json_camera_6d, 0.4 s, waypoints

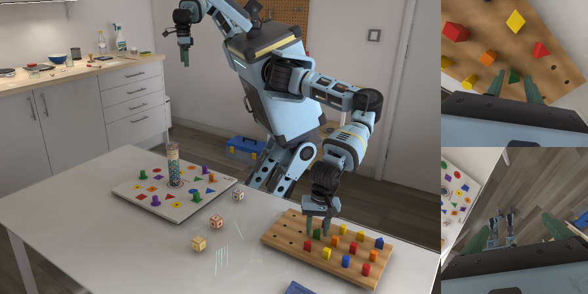R -175 -416 1760, 1 91 41, -24 -40 88, 110. L 309 270 1158, 0 91 42, -99 -5 11, 42. Base. Camera 778, -1 -91 -42
{"right": {"position": [-0.175, -0.416, 1.760], "rotation": [-0.970, 0.112, -0.216, -0.243, -0.400, 0.884], "gripper": 0.110}, "left": {"position": [0.309, 0.270, 1.158], "rotation": [-0.124, 0.419, -0.900, -0.992, -0.053, 0.112], "gripper": 0.042}, "base": [0.000, 0.000, 0.000]}

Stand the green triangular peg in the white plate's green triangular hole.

{"right": {"position": [-0.175, -0.416, 1.760], "rotation": [-0.970, 0.112, -0.216, -0.243, -0.400, 0.884], "gripper": 0.110}, "left": {"position": [0.309, 0.273, 1.159], "rotation": [-0.124, 0.418, -0.900, -0.992, -0.054, 0.112], "gripper": 0.002}, "base": [0.000, 0.000, 0.000]}
